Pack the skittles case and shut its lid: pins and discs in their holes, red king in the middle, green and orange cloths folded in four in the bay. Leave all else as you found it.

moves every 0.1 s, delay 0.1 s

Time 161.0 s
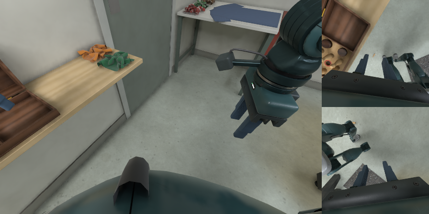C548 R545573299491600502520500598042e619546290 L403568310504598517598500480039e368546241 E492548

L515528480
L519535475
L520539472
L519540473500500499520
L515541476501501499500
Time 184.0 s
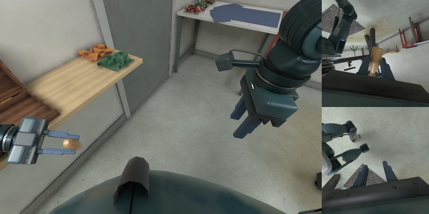C548 R545573299491600502520500598042e619547290 L441596301589543515501465594029e366546228 E492548

L506479509491490492500
L506479509491489492500
L505479509491489492500
L505479508492490492500
L505479509491490492500
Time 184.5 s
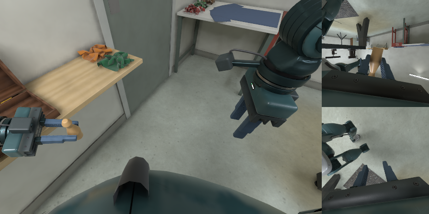C548 R545573299491600502520500598042e619547290 L444585305591533526479482596029e366545226 E492548

L505480509491489492500
L505480509492489492500
L504484507493491493500
L503488505495494495500
hold
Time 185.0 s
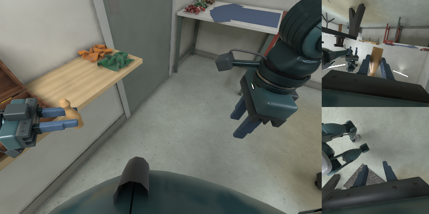C548 R545573299491600502520500598042e619547290 L446576309589525538461499592029e366543224 E492548

L500498501
L500499500500500500500
hold
L500500500
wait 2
B501501503
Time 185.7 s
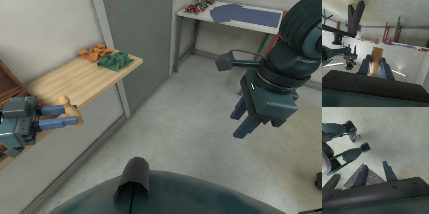C548 R545573299491600502520500598042e619547290 L446575310589525538461499592029e366543224 E492548

B504503510
B508505520
B512508532
B515511543
B519514552
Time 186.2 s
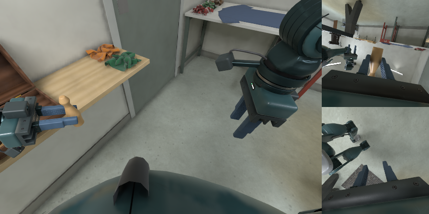C548 R545573299491600502520500598042e616547292 L446575310589525538461499592029e365543222 E492548

B522516560
B524518567
B526520574
B528522578
B529522580
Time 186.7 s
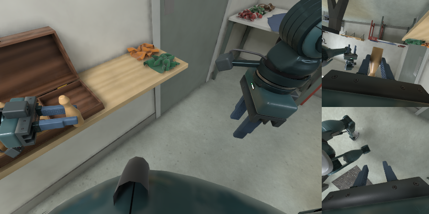C548 R545573299491600502520500598042e615547294 L446575310589525538461499592029e365543221 E492548

B529523582
B528523582
B528522580
B527521576
B525519571
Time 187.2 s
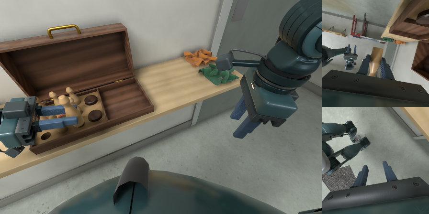C548 R545573299491600502520500598042e616547294 L446575310589525538461499592029e365543221 E492548

B523517565
B520515557
B517513548
B514510539
B511507529
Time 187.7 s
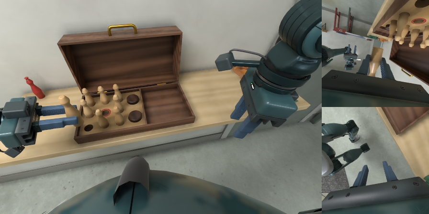C548 R545573299491600502520500598042e617547292 L446575310589525538461499592029e366543223 E492548

B507504518
hold
hold
L501500500 B500500500
L500504504
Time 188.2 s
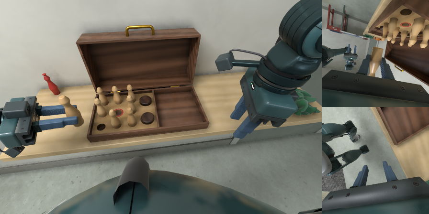C548 R545573299491600502520500598042e618547290 L446575310589525538461499592029e366543224 E492548

L498509509
L498514514
L499517517
L499519519
L498519519
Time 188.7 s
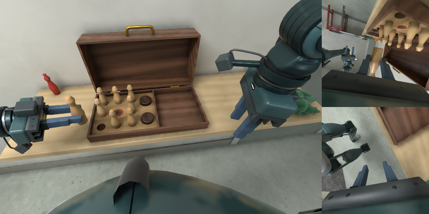C548 R545573299491600502520500598042e619547290 L446581316589525538461499592029e367548231 E492548

L499519517
L500519515e504518512
L501517511e504518508
L501515507e504515506
L502514505e504514504
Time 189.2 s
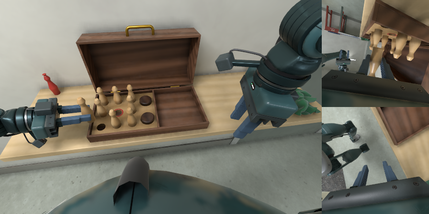C548 R545573299491600502520500598042e619547290 L445591324589525538461499592029e369556238 E492548

L503515504e505517503
L503516505e505516503
L502515504e505515503
L502512503e504512502
L502509502e503509501
